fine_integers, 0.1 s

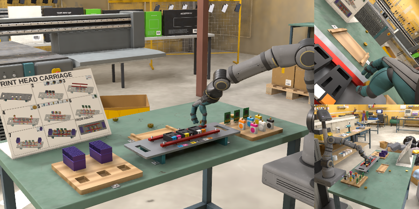R 439 263 897, 0 0 -100, 100 0 0, 28, tips 12 18 104, 21 58 105, 6 59 105. Base. Camera -734 1276 1390, 79 -55 -26, -57 -82 -1
43870,26322,89715,-22170,-22257,-61,2783,1248,1804,10436,2075,5775,10546,556,5921,10532,0,0,0

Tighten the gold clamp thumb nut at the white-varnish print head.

42629,23383,89772,-22178,-22265,-54,2785,1247,1935,10437,1975,5974,10546,552,5945,10528,-2,-20,0
